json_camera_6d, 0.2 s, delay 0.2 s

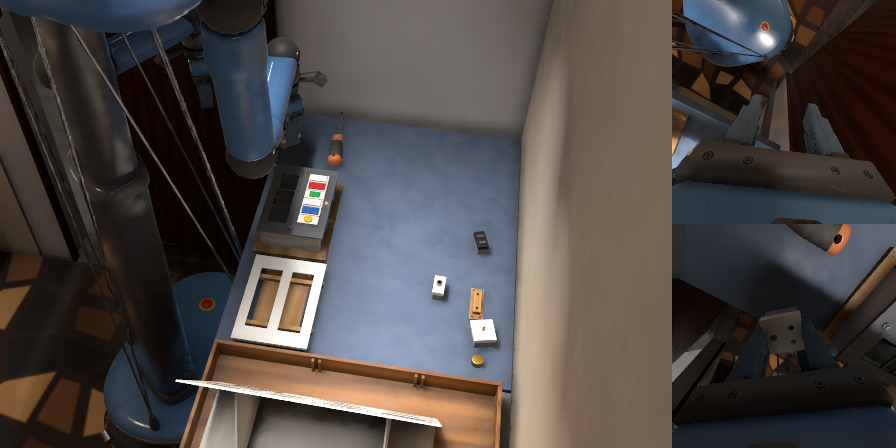R -117 -222 1931, 0 66 75, 51 65 -57, 44. L -317 -313 1959, 0 66 75, -27 -72 64, 53. Base. Camera 2214, 0 -66 -75
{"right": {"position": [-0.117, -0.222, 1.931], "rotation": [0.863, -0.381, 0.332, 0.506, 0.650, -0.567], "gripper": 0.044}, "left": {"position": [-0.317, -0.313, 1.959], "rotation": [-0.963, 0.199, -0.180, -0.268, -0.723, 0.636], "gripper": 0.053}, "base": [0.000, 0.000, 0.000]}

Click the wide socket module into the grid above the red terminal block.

{"right": {"position": [-0.114, -0.210, 1.890], "rotation": [0.999, 0.030, -0.036, -0.046, 0.748, -0.662], "gripper": 0.035}, "left": {"position": [-0.317, -0.313, 1.959], "rotation": [-0.963, 0.199, -0.180, -0.268, -0.724, 0.636], "gripper": 0.053}, "base": [0.000, 0.000, 0.000]}
